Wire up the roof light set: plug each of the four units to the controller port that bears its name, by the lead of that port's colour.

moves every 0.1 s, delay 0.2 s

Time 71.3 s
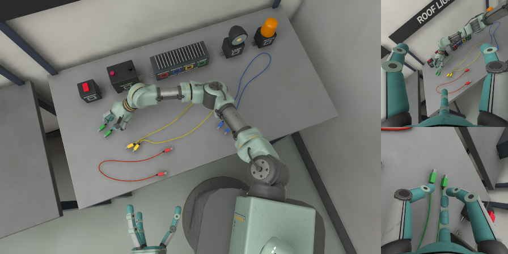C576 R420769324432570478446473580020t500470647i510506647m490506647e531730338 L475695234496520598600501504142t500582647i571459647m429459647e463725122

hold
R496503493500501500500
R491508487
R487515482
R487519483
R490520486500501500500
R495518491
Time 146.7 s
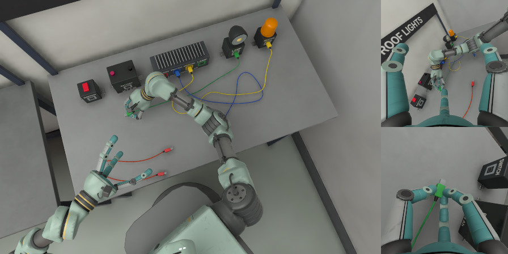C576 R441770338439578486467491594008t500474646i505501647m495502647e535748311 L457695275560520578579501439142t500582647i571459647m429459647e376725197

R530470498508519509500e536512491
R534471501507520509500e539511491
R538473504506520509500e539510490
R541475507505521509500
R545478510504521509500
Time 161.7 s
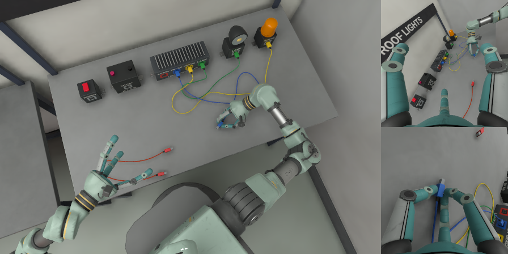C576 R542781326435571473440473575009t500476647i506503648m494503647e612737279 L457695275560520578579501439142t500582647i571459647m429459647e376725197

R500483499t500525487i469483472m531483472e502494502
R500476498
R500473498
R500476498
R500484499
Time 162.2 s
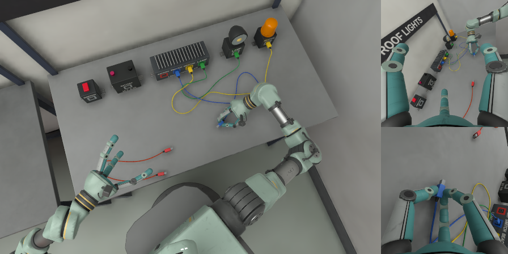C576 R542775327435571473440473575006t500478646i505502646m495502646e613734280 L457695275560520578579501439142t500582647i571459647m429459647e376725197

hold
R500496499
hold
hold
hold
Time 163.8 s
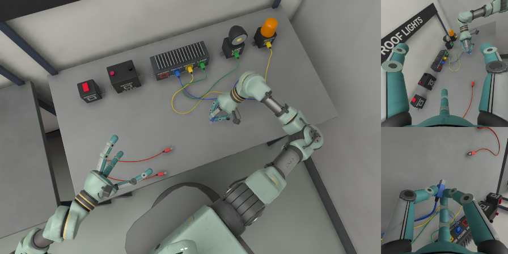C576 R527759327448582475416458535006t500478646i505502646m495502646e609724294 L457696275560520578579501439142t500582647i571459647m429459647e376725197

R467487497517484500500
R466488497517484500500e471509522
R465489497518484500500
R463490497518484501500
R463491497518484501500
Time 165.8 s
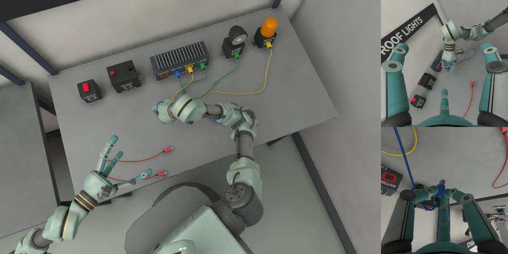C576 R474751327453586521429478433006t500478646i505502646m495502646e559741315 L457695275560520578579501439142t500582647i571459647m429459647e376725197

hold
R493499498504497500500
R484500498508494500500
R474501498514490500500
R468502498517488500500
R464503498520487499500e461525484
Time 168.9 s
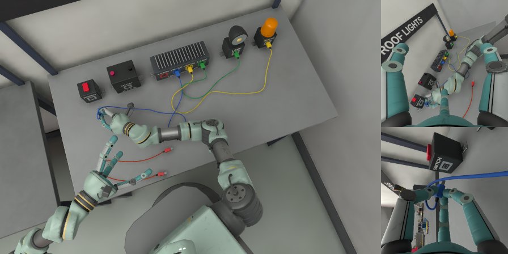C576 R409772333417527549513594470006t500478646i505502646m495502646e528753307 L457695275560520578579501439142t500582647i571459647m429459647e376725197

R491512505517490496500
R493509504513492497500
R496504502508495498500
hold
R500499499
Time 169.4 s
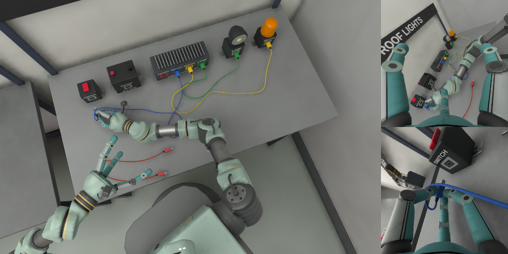C576 R404777335412521542522597497006t500478646i505502646m495502646e526751307 L457695275560520578579501439142t500582647i571459647m429459647e376725197

hold
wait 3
R502498499
hold
R502498500
hold
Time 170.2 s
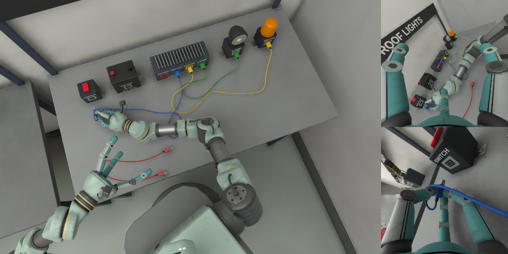C576 R404777335411521541523597499006t500478646i505502646m495502646e526751307 L457695275560520578579501439142t500582647i571459647m429459647e376725197

hold
R498500508
R494501517
R492501523501501500500
R492500523
R494499519
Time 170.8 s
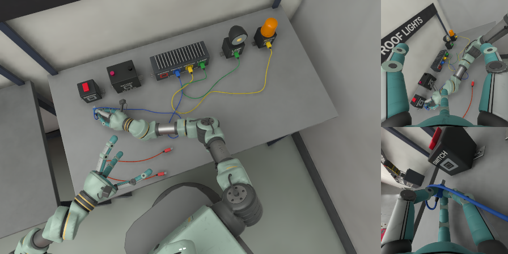C576 R403778339411521541523597499006t500478646i505502646m495502646e523750307 L457695275560520578579501439142t500582647i571459647m429459647e376725197

R496498514
R497498509
R499498507
R499498506
R500498506
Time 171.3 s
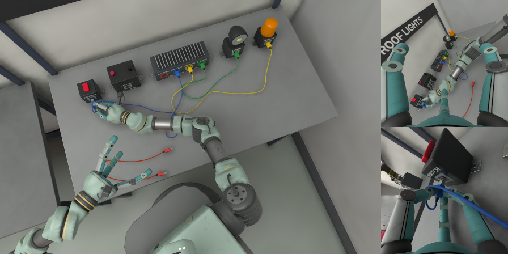C576 R400778346412521542523597500006t500478646i505502646m495502646e520749307 L457695275560520578579501439142t500582647i571459647m429459647e376725197

R500498506
R500498507
hold
hold
R501498504
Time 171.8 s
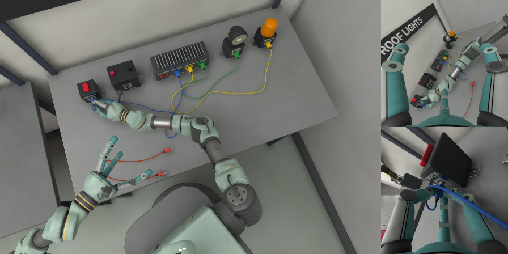C576 R400778348411521542523597500006t500478646i505502646m495502646e519748307 L457695275560520578579501439142t500582647i571459647m429459647e376725197

hold
hold
R500498507
R499498509
R499498512
R499498513
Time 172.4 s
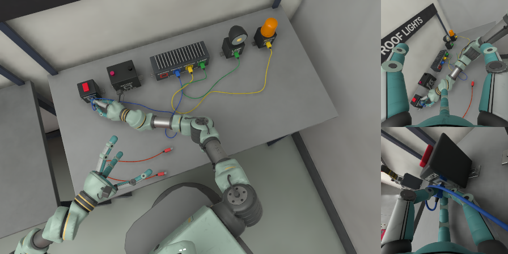C576 R400778348411521541523597500006t500478646i505502646m495502646e518748307 L457695275560520578579501439142t500582647i571459647m429459647e376725197

R499499512
R500499510500502500500
hold
hold
hold
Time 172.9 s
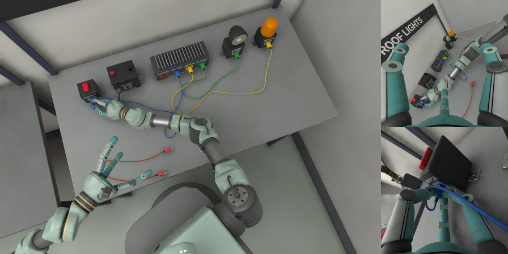C576 R399778349411520541522597500006t500478646i504502646m494501646e517748307 L457695274560519578579501439142t500582647i571459647m429459647e376725197

R501499505
R501498500
R502498497
R502498496
R502498496
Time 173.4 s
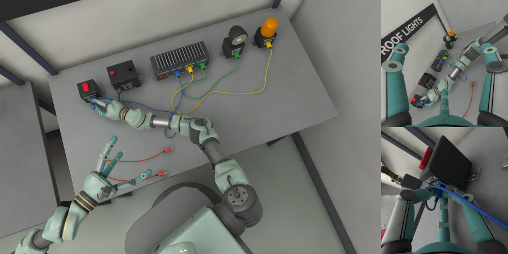C576 R399778349412520542522597500006t500478646i504502646m494501646e518748307 L457696275560520578579501439142t500582647i571459647m429459647e376725197

hold
hold
hold
hold
Rt500505497i485492488m516492488
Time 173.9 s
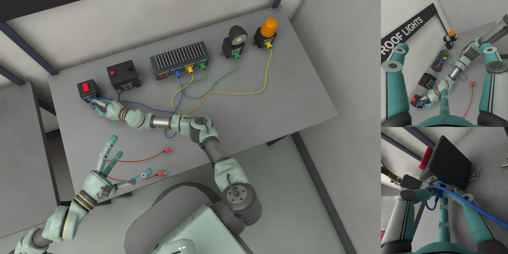C576 R399778349412521543523597499006t500478646i504502646m495502646e518748307 L457695275560520578579501439142t500582647i571459647m429459647e376725197

Rt500488499i506504500m495504500
Rt500487499
Rt500487499
Rt500497501
Rt500504502
hold
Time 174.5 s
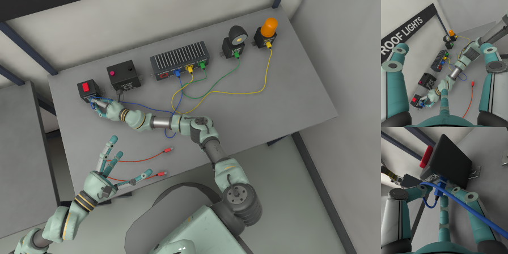C576 R400778348412521542523597500023t500464645i510505646m490505646e519748307 L457695275560520578579501439142t500582647i571459647m429459647e376725197

hold
R501498499
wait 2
R513498494
R525496488
R537490482
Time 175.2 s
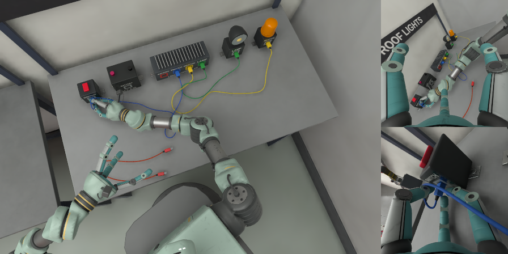C576 R400778348412521542523597499020t500469647i510506646m490505646e519749307 L457695275560520578579501439142t500582647i571459647m429459647e376725197

R542481478501498499500
R538468477503495496500
R530457479506491492500
R519460485507490491500
R510475491
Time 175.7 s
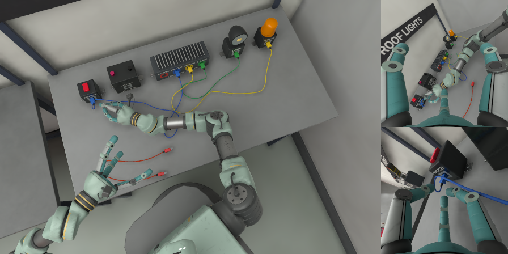C576 R415769339411523539526596503020t500469647i510506646m490505646e537742316 L457695275560520578579501439142t500582647i571459647m429459647e376725197

R503489496
hold
hold
hold
R501489498503496497500
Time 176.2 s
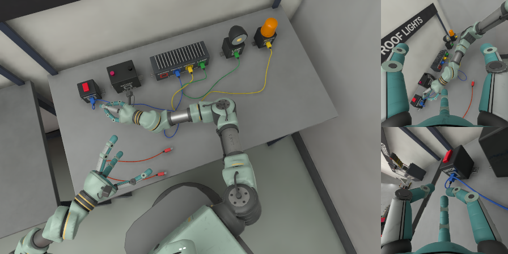C576 R417763337410526535531595509020t500469647i510506646m490505646e539733321 L457695275560520578579501439142t500582647i571459647m429459647e376725197

R502481497506492493500
R502473497509488490500
R502473496509487489500
R501475497510486488500
R500479499510487488500
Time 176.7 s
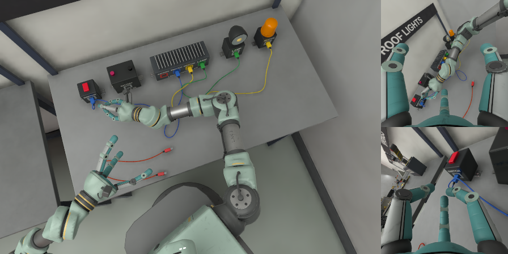C576 R417757336409532527538590521020t500469647i510506646m490505646e539720326 L457695275560520578579501439142t500582647i571459647m429459647e376725197

R499484500509488489500
R499488500507491491500
hold
R501496499
R501498498500499499500 L501499499
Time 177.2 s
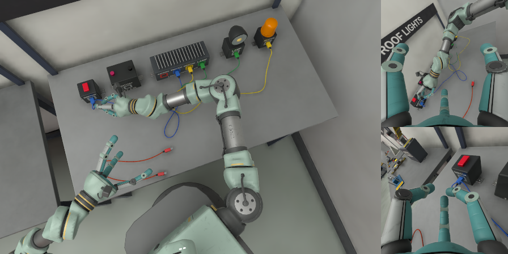C576 R417751336411543517546580538020t500469647i510506646m490505646e535700329 L457695275560520578579501439142t500582647i571459647m429459647e376725197

hold
hold
R501499499
Lt500500499i497502500m503502500
Lt500483505i484509505m516509505
Lt500476507i484509505m516509505
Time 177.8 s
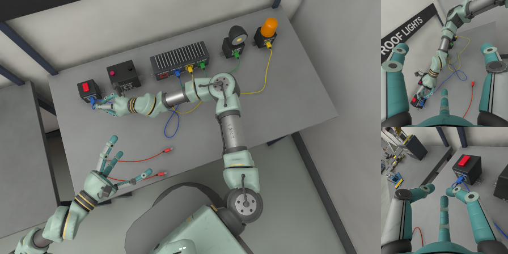C576 R417751336412544517546580538020t500469647i510506646m490505646e535698329 L457696275560520578579501439142t500582646i570459647m430459647e376725197

Lt500476506i483510504m517510504
Lt500483502i483510502m517510502
Lt500490500i483510501m517510501
Lt500492500i483510500m517510500
Lt500492499i484509499m516509499
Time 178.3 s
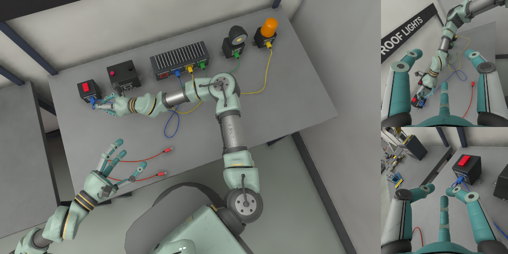C576 R417751336412544517546580538020t500469647i510506646m490505646e535699329 L457696275560520578579501439087t500552653i545474652m455474652e376725197

Lt500491498i484509497m516509497
Lt500491497i485509497m515509497
Lt500490496i487508497m513508497
Lt500490496i489506498m511506498
Lt500492497i489506498m511506498
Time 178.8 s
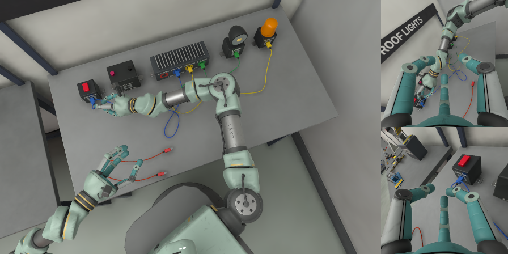C576 R417751336412544517546580538020t500469647i510506646m490505646e535699329 L457696275560520578579501439042t500538650i522488649m478488649e376725197

Li492505498m508505498
hold
hold
L502498498
Li499500500m501500500
hold
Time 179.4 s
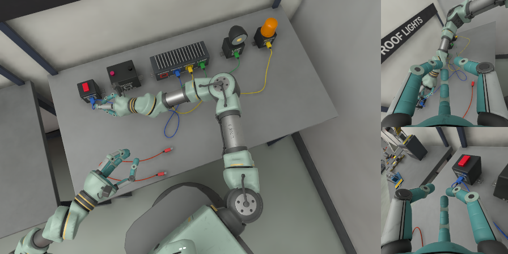C576 R417751336412544517546580538020t500469647i510506646m490505646e535699329 L457696275560520578579501439020t500530647i511494647m489494647e376725197

L501498498
hold
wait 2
R510499498 L500507506498501504500
R521499497 L500517513497502508500
R535499496 L502532520495504513500
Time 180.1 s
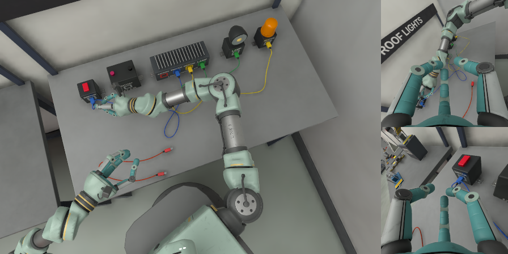C576 R418751336412544517546580538020t500469647i510506646m490505646e536699329 L457696275560520578579501439020t500530647i510494647m490494647e376725197

R544498496 L504545522494504516500
R549498496 L506555520493505517500
R550498495 L508559516493504516500
R550499495 L509561512493504515500
R549499494 L510561510494504514500
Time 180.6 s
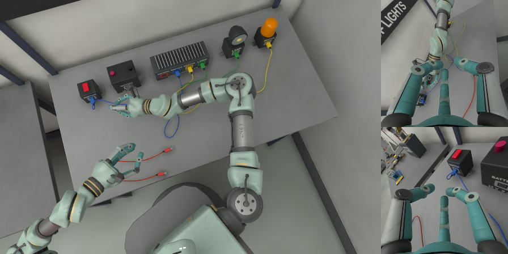C576 R435751334412543517546580538020t500469647i510506646m490505646e553699329 L459715284558539571574512434019t500530647i510494647m490494647e378724201

R549499494 L512561508494504514500
R549498495 L513561507495503513500
R550498495 L514561507495503513500
R550498495 L515561507495503513500
R550499494 L516560507495503513500
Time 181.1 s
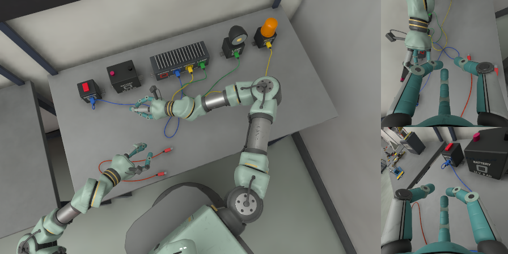C576 R456751332412543517547580538020t500469647i510506646m490505646e574698324 L464742288552556565567520428019t500530647i510494647m490494647e382730206

R548499494 L517559507494503513500
R541499495 L515550506495503512500
R531499496 L512538506496503509500
R518498497 L507522503498502506500
hold
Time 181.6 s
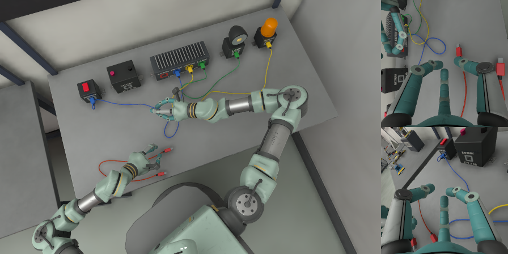C576 R476751330411543517546580538020t500469647i510506646m490505646e592697316 L470766291544569558559526424019t500530647i510494647m490494647e390736214

hold
hold
R500499499
hold
L504501500500501500500
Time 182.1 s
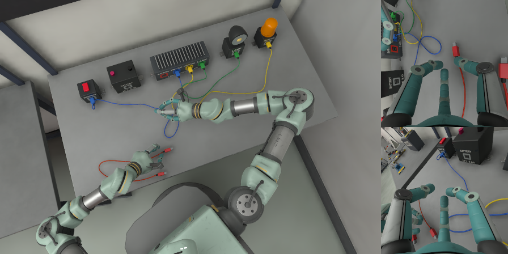C576 R477751330411543517546580538020t500469647i510506646m490505646e594697314 L471769292543570557558527423019t500530647i510494647m490494647e391736215

L510505504500502500500
L516511507500504500500
L519516508500505499500e516513510
L516519507500504500500e515514507
L512518504500503500500
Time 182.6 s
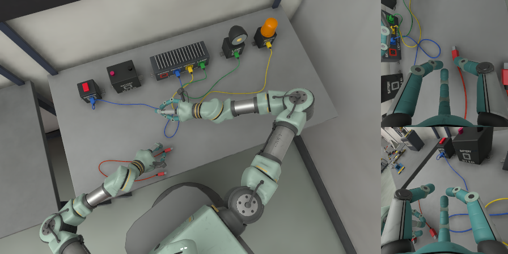C576 R478751330412544517546580538020t500469647i510506646m490505646e594697314 L475772294545571555555527421019t500530647i510494647m490494647e394738218

L507516502500502500500
L503513500
L501509499
L500504499
hold
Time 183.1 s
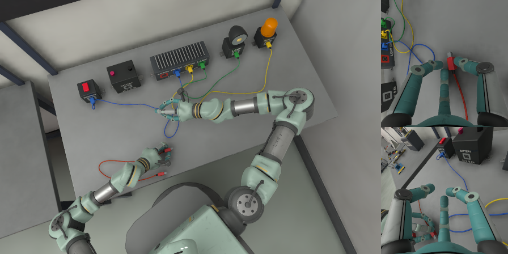C576 R478751330411543517546580538020t500469647i510506646m490505646e594697314 L478780295547571553552527419019t500530647i510494647m490494647e397743218

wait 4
L499499498
hold
hold
hold
Lt500495500i496502500m504502500
